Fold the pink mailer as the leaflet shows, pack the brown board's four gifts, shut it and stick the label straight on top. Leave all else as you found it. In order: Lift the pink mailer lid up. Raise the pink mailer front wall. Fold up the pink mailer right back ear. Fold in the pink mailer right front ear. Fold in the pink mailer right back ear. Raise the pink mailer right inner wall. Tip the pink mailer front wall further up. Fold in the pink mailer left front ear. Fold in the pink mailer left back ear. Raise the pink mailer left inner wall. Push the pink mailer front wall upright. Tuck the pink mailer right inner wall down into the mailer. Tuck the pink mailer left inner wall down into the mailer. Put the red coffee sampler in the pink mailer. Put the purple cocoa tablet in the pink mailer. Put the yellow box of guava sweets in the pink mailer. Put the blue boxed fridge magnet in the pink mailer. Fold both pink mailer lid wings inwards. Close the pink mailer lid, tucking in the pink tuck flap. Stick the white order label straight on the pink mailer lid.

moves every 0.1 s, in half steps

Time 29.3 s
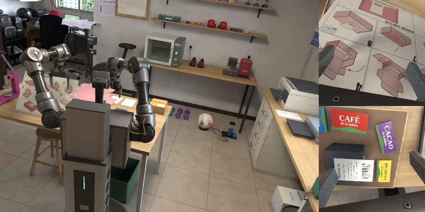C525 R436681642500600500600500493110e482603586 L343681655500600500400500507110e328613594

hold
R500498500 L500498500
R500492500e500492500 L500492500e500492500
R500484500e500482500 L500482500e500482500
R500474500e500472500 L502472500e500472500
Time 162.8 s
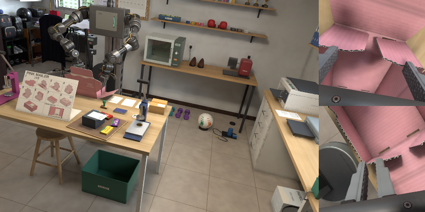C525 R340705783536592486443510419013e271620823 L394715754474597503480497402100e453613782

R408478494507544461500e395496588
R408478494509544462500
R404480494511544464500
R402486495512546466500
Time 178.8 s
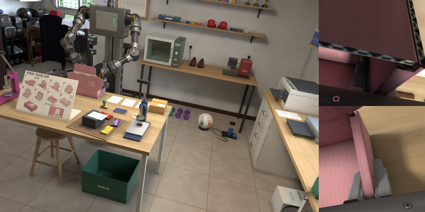C525 R338730762488587453403500525009e295644831 L392730747488587452597500475010e457641801

L500506498498498500500
R502508498
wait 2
R502506498
Re496508499 L500506498e505504495
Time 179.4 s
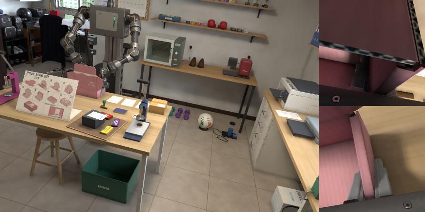C525 R338730762488587453403500525009e295644831 L392730748488587452597500475010e457641801

R499506496e490516499 Le509512493
Re486524500 Le513520494
Re486528500 Le514524496
Re486532500 L499506496e515528494
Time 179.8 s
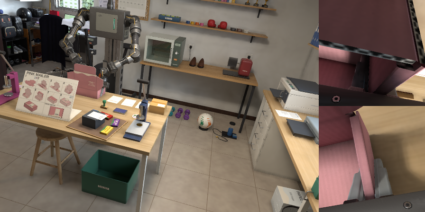C525 R338730762488587453403500525009e293648831 L392730748488587452597500476010e459644800

Re486536500 Le515530494
Re486538502 Le513532494
Re488538502 Le511532494
Re490536501 Le509532495
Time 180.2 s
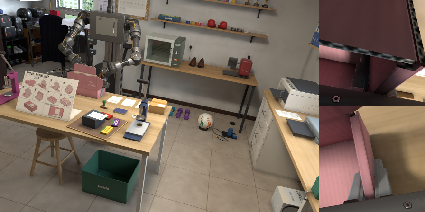C525 R338730762488587453403500525009e290656831 L392730748488587452597500476010e462651799

Re494534501 Le507528495
R501506496e494528501 Le506524497
Re496520499 L499508494e504518497
R501508496 Le502512498
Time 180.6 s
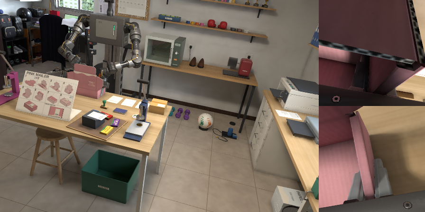C525 R338730762488588453403500525009e290662831 L392730748488587452597500475010e463656798

hold
hold
hold
L499508496500500500490
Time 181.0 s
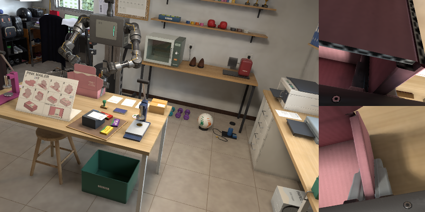C525 R338730762488588453403500525009e290663831 L392730748488587452597500475010e463656798

R497506496496502501500 L495506493500502500500
R486496500496510501500 L477496481500510500500
R472486504496520501500 L457486467500520500500
R465484507496524501500 L444486461500524500500
